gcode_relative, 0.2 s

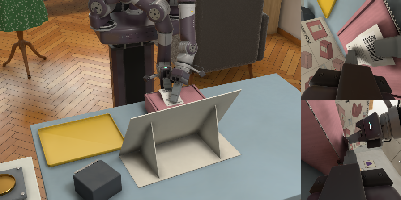R 477 -15 96, 96 -27 1, -1 0 100, 0. L 563 -19 93, 43 -43 -79, -56 56 -61, 0. Base. Camera 2007 -586 1044, -81 26 -52, 32 95 -2

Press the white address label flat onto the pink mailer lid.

T1 G91 G1 X0.0 Y0.0 Z0.6 A0.0 B0.0 C0.0 S0.0
T2 G91 G1 X-0.5 Y0.4 Z-7.8 A0.0 B0.0 C0.0 S0.9
